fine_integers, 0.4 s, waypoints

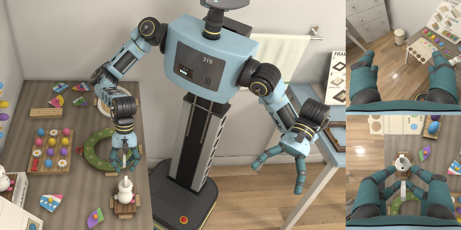R 487 -45 191, 29 25 -92, 65 -76 -1, 29, tips 18 -23 131, 19 22 131, -19 10 129, -19 -10 129. L 394 410 401, 82 -6 -57, -7 -100 1, 112, tips 19 66 131, 19 -66 131, -19 -66 131, -19 66 131. Base. Camera 1048 361 1110, -66 -30 -69, -51 85 12
48703,-4528,19118,-27694,-10142,-5459,2879,1838,-2258,13123,1857,2241,13136,-1857,1038,12904,-1857,-1014,12897,39423,41010,40064,27518,-842,14326,11170,1857,6612,13103,1857,-6615,13100,-1857,-6615,13100,-1857,6616,13100,0,0,0

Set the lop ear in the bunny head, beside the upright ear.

48862,-3962,19191,-27750,-9940,-5551,2842,1840,-2184,13125,1857,2188,13143,-1857,-822,11926,-1857,854,11903,39390,40920,40108,27511,-858,14349,11170,1857,6612,13103,1857,-6615,13100,-1857,-6615,13100,-1857,6616,13100,-2,-5,2
